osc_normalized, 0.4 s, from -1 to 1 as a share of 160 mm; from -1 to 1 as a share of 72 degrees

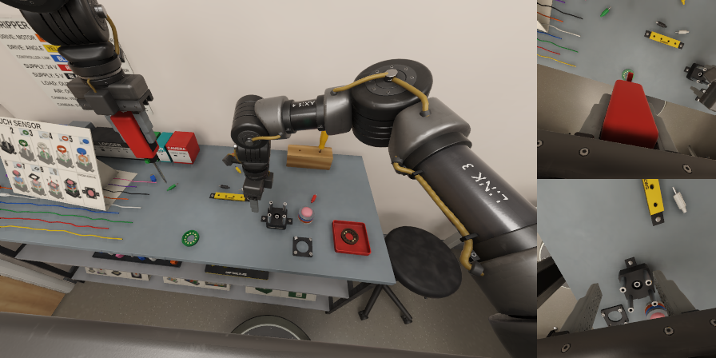R 490 64 998, 0 0 -100, 99 -12 0, 69. L 461 309 1247, -1 1 -100, 4 -100 -1, 42. Base. Camera 129 3 1521, 64 5 -76, 7 -100 0

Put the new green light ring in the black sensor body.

[0.000, 0.010, 0.000, 0.000, 0.000, 0.000, -0.26, -0.006, 0.005, 0.004, 0.000, 0.000, 0.000, 0.42, 0.000, 0.000, 0.162]
